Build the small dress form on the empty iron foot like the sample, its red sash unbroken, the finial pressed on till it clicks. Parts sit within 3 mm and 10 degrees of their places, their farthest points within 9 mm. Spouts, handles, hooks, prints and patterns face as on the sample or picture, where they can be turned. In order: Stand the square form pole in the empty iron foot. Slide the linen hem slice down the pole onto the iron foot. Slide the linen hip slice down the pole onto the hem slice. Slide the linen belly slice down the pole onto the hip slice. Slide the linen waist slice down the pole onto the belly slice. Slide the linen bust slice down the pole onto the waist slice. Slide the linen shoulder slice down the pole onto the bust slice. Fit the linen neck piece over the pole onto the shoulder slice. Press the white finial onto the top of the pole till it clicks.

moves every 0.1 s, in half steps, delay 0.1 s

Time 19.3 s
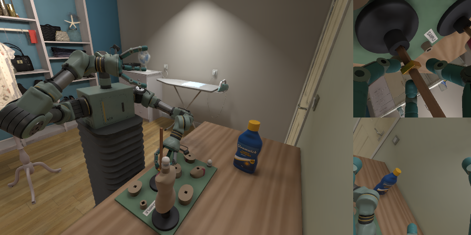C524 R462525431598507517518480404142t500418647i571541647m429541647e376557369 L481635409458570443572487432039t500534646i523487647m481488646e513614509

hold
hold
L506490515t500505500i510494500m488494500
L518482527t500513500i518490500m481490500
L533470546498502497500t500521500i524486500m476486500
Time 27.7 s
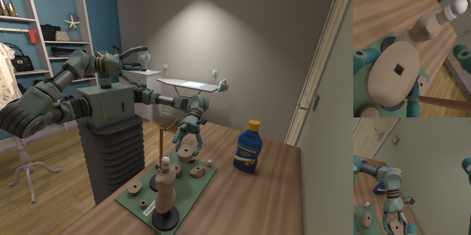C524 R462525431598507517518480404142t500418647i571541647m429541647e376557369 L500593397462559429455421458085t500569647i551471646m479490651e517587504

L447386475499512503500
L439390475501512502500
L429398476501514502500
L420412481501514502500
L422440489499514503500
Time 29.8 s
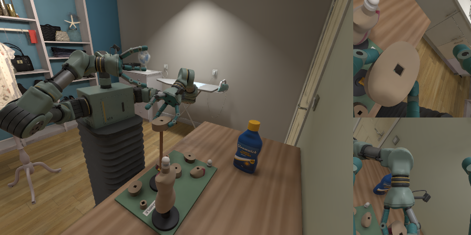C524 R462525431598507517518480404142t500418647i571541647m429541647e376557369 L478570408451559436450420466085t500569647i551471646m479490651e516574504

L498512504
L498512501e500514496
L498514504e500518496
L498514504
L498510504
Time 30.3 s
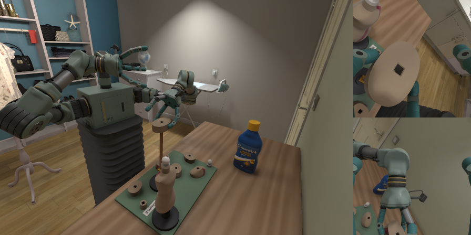C524 R462525431598507517518480404142t500418647i571541647m429541647e376558369 L477573408450559436450420466085t500569647i551471646m479490651e517577505

hold
hold
hold
L500494496
L499488487
L501478474
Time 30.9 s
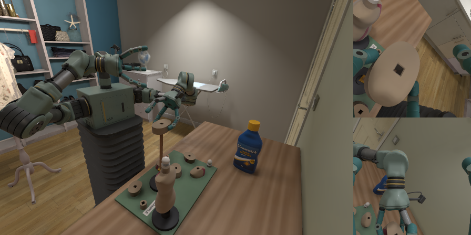C524 R462525431598507517518480404142t500418647i571541647m429541647e376557369 L478574408450559436450420466085t500569647i550471646m479490651e517577504

L501472465
L503468457500498500500
L502468455
L503466457
L501468458500498500500
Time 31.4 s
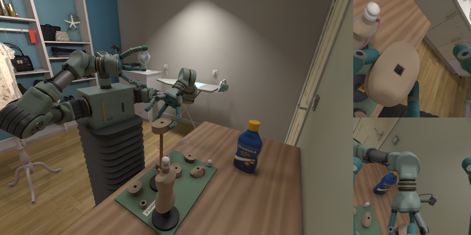C524 R462525431598507517518480404142t500418647i571541647m429541647e376557369 L479568398451559436450420465085t500569647i550470646m478490651e512571496

L501476462
L502488467
L501508478
L499522491
L500522500
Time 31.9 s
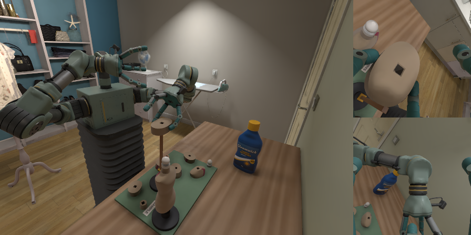C524 R461525431598507517518480404142t500418647i571541647m429541647e376557369 L479567391451559436451421464085t500569647i550470646m478490651e509568490

hold
hold
hold
hold
hold
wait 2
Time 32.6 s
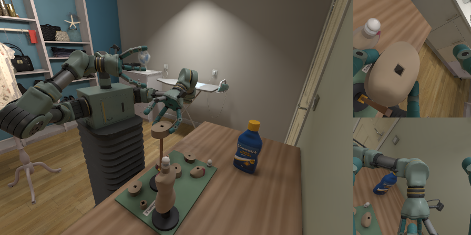C524 R462525431598507517518480404142t500418647i571541647m429541647e376557369 L479569391451559436451420465085t500569647i550470646m478490651e509570490

L499498505
hold
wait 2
L498498520500502500500
L496500537
L495502563500504500500
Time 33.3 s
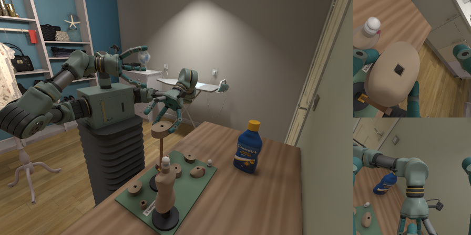C524 R462525431598507517518480404142t500418647i571541647m429541647e376557369 L479569394451559436450421465085t500569647i550470646m478490651e510570492

L492504578500506500500
L493504576501506502500
L494502561501506502500
L496504537
L497508518500502500500
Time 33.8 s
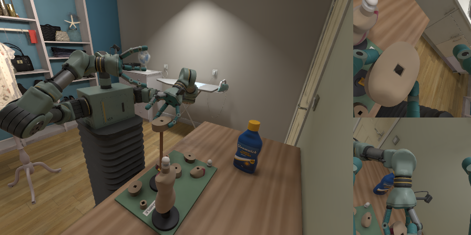C524 R462525431598507517518480404142t500418647i571541647m429541647e376558369 L478570407448559438450420467085t500569647i550470646m478490651e516574502

L496512505
L497512502
L497514502
L498514504
L498510504
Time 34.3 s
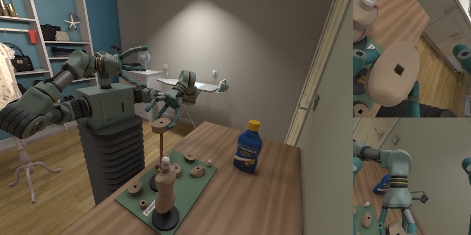C524 R462525431598507517518480404142t500418647i571541647m429541647e376558369 L478574408448559438450420467085t500569647i550471646m478490651e516576503

hold
hold
hold
L498514504
L498530504
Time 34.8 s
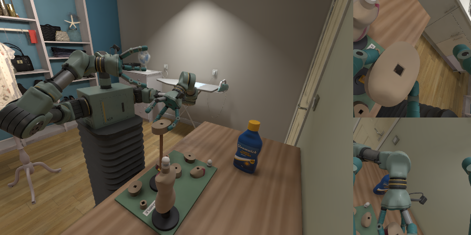C524 R462525431598507517518480404142t500418647i571541647m429541647e376557369 L478575408448559438450420467085t500569647i550471646m478490651e516577504

L496558505499500498500
L497576506
L495592507
L495594507499498498500
L494594506
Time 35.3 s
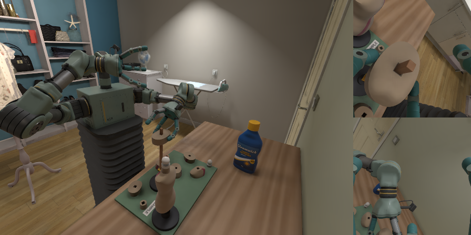C524 R462525431598507517518480404142t500418647i571541647m429541647e376558369 L477591408449559438449421467085t500569647i550471646m478490651e518588507

L495594507e497570515
L495596507499500498500
L494594506
L494596506498500497500
L494594506
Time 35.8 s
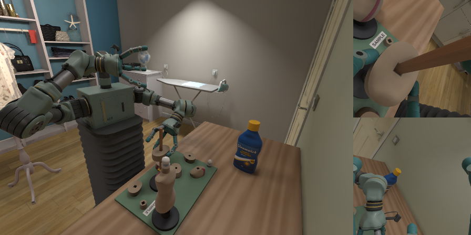C524 R462525431598507517518480404142t500418647i571541647m429541647e376557369 L476612409450559437448421467085t500569647i550471646m479490651e517602511

L495588507
L497576506501500497500
L496552505
L497528502
hold
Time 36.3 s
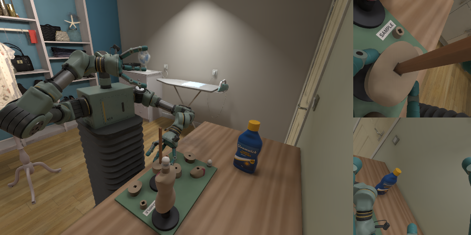C524 R462525431598507517518480404142t500418647i571541647m429541647e376557369 L476628410451560437447422467085t500569647i550471646m479490651e516611514

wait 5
L498498501
hold
hold
Li507496500m495497500
Li509495499m496498499
Li510494498m496497499
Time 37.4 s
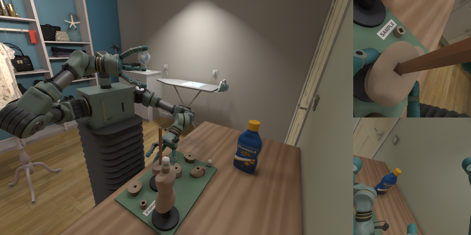C524 R462525431598507517518480404142t500418647i571541647m429541647e376557369 L476628410451560437447422467089t500569647i555469646m477489650e515611514

Li507496499m496497499
Li502499501m497496499
L497498502m497496499
Li500500501m497496498
Li501499501m496497499
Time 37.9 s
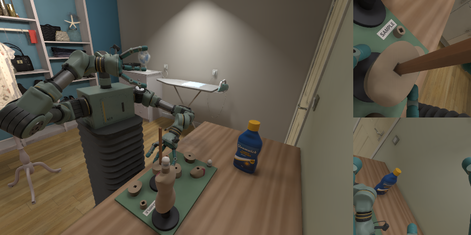C524 R462525431598507517518480404142t500418647i571541647m429541647e376557369 L476628409451560437447422467098t500569647i560465646m473485648e515611514

Lm496497498
hold
Lm499499499
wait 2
L507486512
L517474525
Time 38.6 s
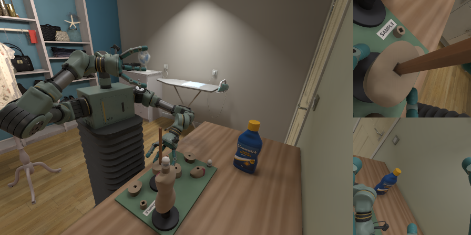C524 R462525431598507517518480404142t500418647i571541647m429541647e376557369 L476628409451560437447422467102t500569647i562464647m469482647e515611514

L532456544
L540446558
L540448558
L530458545
L517474525
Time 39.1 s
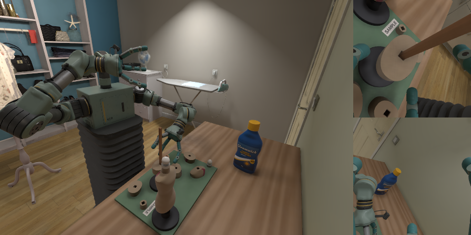C524 R462525431598507517518480404142t500418647i571541647m429541647e376557369 L483619419451560437447422467102t500569647i562464647m469482647e519605524

L506488510
L499496503
hold
hold
hold
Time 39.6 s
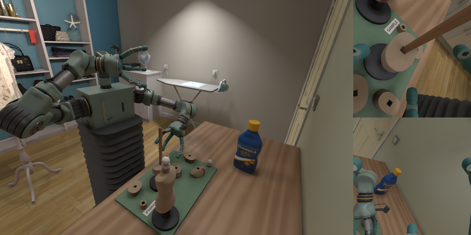C524 R462525431598507517518480404142t500418647i571541647m429541647e376557369 L485617421451560437447422467102t500569647i562464647m469482647e519605525

Le504486502
Le508466507
Le511450512
Le510446510
Le509440508
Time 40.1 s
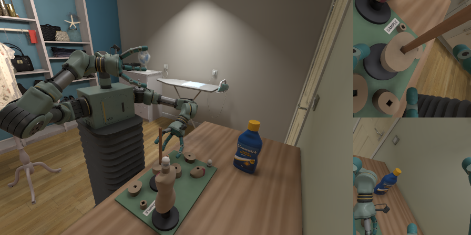C524 R462525431598507517518480404142t500418647i571541647m429541647e376557369 L485617421451560437447422467102t500569647i562464647m469482647e521597527

Le507442505
Le506442506
Le503460501
hold
hold
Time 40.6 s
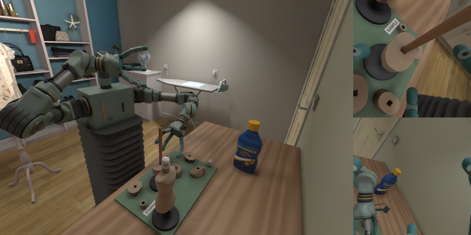C524 R462524431598507517518480404142t500418647i571541647m429541647e376557369 L485617421451560437447422467102t500569647i562464647m469482647e522587528

hold
hold
R483492487500496500500 L506504510500504500500
R468484468500490500500 L516514521502512499500
R444476440500482500500 L528528532505522497500
R428468419500476500500 L533540537507532496500
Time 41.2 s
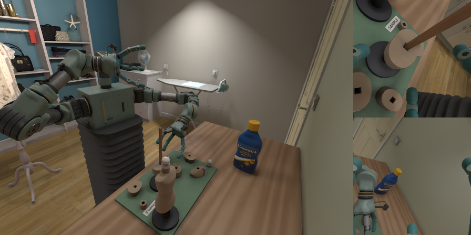C524 R458523427597508522523480405142t500418647i571541647m429541647e370561367 L487620424448561440445423470102t500569647i562464647m469482647e522588529

R415464406500472500500 L534548536509536495500
R411462401502470499500 L531554530509538495500
R412462403500470500500 L523556524508540493500
R414462407499470498500 L513558515506538494500
R415462408499470498500 L504550511506532494500
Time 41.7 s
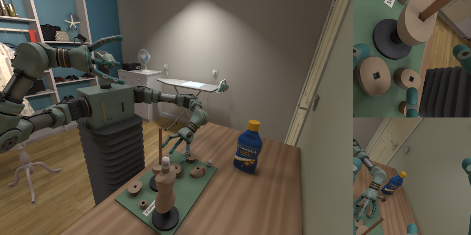C524 R439515406590508542543480412142t500418647i571541647m429541647e354571365 L493632430436566461435426482102t500569647i562464647m469482647e521591524

R417464412499470498500 L499536505504524495500
R427470426499476498500 L498520504
R444476447499482498500
R468484472500490500500
hold
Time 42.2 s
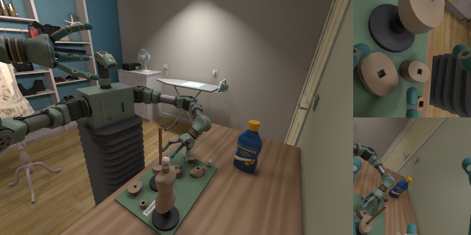C524 R425510390582506557557480420142t500418647i571541647m429541647e350570365 L493637431434568469432428488102t500569647i562464647m469482647e521592519

R499496503498498501500
hold
hold
hold
hold
hold
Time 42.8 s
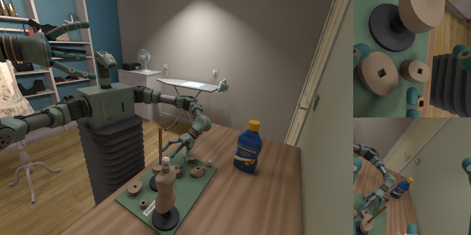C524 R425510390582507557558480421142t500418647i571541647m429541647e350570365 L493637431434568469432428488102t500569647i562464647m469482647e521592519

R500496507
R501494509
hold
hold
hold
Lt500503500i503498500m495497500
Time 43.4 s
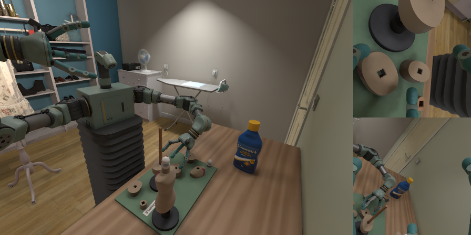C524 R425509391582507557557480421142t500418647i571541647m429541647e351569365 L493637431434568469432428488102t500569647i562464647m469482647e521592519

Lt500498502i501500501m493496500
Li501500501m493496500
Lt500499502i501499501m495497500
Lt500502501i502499500
Lt500503500i503498500
Lt500505499i503498499
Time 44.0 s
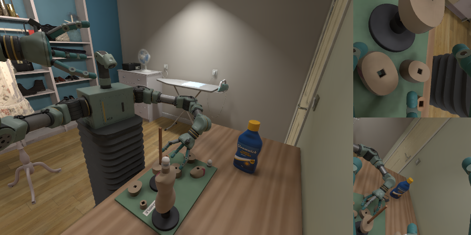C524 R425509391582507557557480421142t500418647i571541647m429541647e351569365 L493637431434568469432428488111t500571649i565462648m461478647e521592519

Lt500505499i503498499
Li503498499
Lt500503500
Lt500503500
Lt500503500
Lt500504499
Lt500505499
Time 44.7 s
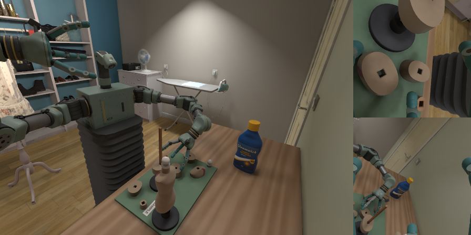C524 R425509391582507557557480421142t500418647i571541647m429541647e351569365 L493637431434568469432428488119t500579648i569460646m461477647e521592519

hold
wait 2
L500498504
hold
hold
L498514504t500499500
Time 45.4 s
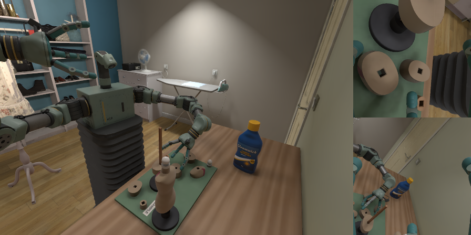C524 R425509391582507557557480421142t500418647i571541647m429541647e351569365 L494637431434568469432428488122t500583647i569460646m461477647e521592519

L498530504
L498550504
L500556504500502500500
L500550504
L499534503
